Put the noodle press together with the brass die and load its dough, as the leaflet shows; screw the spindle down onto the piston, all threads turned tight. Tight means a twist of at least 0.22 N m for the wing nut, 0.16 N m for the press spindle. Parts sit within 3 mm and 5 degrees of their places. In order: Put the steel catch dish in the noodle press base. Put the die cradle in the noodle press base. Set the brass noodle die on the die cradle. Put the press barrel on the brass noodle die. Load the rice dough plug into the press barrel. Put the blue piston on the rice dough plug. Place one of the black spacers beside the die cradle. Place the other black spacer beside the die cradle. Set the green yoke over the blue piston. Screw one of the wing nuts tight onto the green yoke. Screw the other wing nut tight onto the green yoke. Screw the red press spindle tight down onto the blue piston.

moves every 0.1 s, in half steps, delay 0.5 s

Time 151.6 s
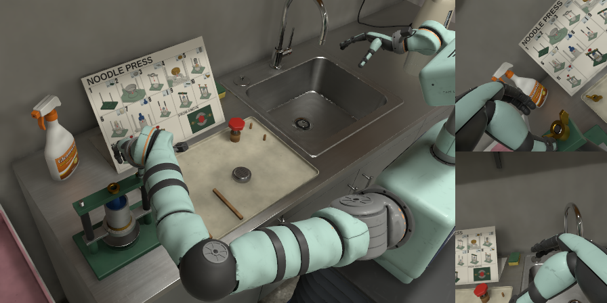C546 R607666512424560475466497594080t513490603i518589604m503590605e720659490 L459693419491599509571513430051t515495604i518432605m504431605e506651331

L546498495500484500500t505496500e502496498
L538498476500484500500t505499500
L527498464500484500500t505502500
L511498457500484500500t503504501
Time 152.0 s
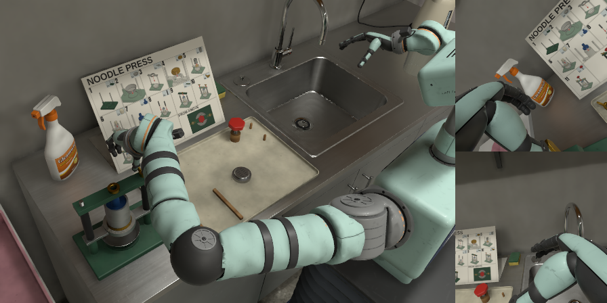C546 R607666512424560475466497594080t513490603i518589604m503590605e720659490 L458693426490599508577513438049t509493604i518432605m504431605e504652337

L495498456500486500500t501505501
L480498461500486498500t499506501
L470498472500484498500
L462498485500484500500t496503500
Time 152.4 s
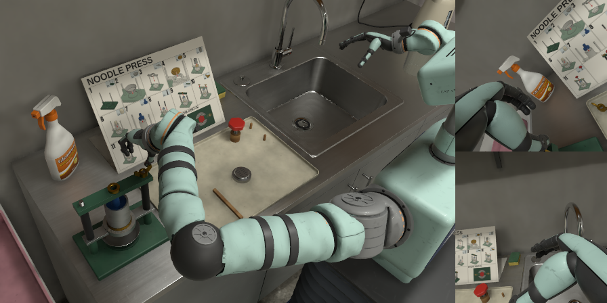C546 R607666512424560475466497594080t513490603i518589604m503590605e720659490 L466693425489599507584513448041t512485604i518432605m504431605e504651336

L461498498500484502500t495501499
L466500513498486502500
L475500526498486500500t496496499
L489498535500484500500t498494500
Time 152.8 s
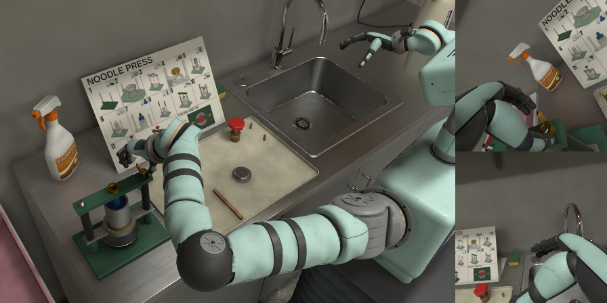C546 R607666512424560475466497594080t513490603i518589604m503590605e720659490 L465693417488599506590513458045t517489605i518432605m504431605e507649331

L508496537502484502500t500493500
L526496529500484502500t503493501
L541496518500484502500t505495501
L545498501500486500500t505498501
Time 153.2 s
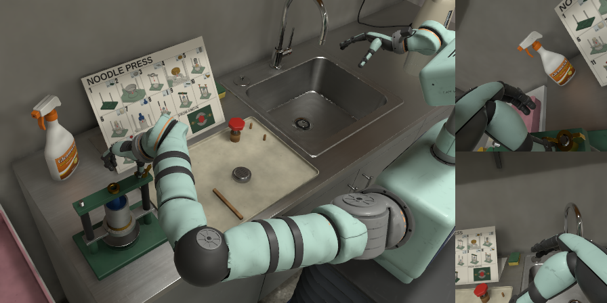C546 R607666512424560475466497594080t513490603i518589604m503590605e720659490 L457694416488599504594513469052t512496604i518432605m504431605e505650335

L543498483500484500500t505501500
L532498467500484500500t504503500
L518498458500484500500t502505500
L501498455500484500500t500506500
